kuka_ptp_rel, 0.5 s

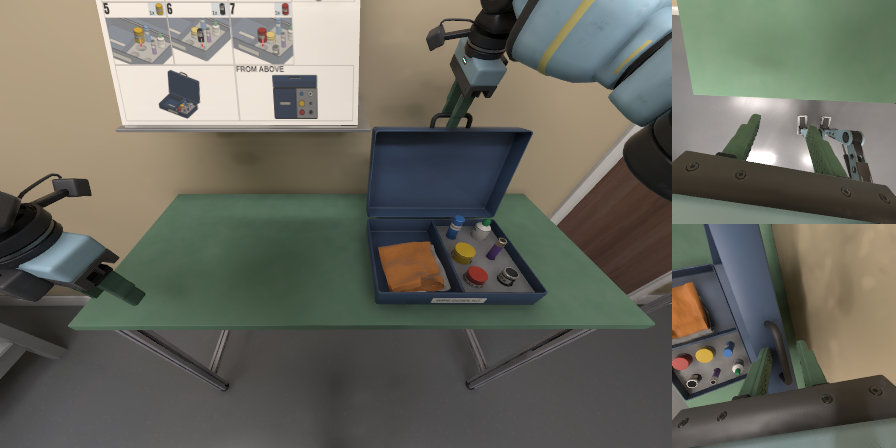R joints 140 16 -90 34 91 -92 -72, 732 -249 288, 29 1 -96, 96 0 29, 34. L joints 140 78 -95 132 99 -93 45, 387 333 151, 8 -3 -100, -17 -98 1, 60. Torso joints 342. Base. Head 0 44. Camera 218 0 456, 72 0 -69, 0 -100 0

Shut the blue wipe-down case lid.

R: PTP_REL {A1 -0.04, A2 -0.34, A3 0.01, A4 -0.71, A5 -0.03, A6 0.01, A7 -0.38}
R: GRIP(0.0)
